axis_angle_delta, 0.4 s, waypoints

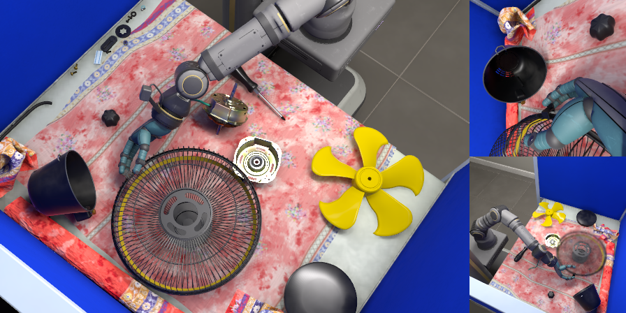R 10 -664 78, 39 -92 -8, -59 -18 -78, 51, tips 14 7 105, 18 67 105, 3 74 106. Camera 365 -810 1065, -20 28 -94, 78 62 2

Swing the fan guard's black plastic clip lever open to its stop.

position: -0.2 -0.1 0.1; rotation: -0.06 1.00 0.00 4.3; gripper: 5.1; thumb: 0.1 -0.1 0.0; index: 0.0 0.0 0.0; middle: -0.1 0.2 0.0
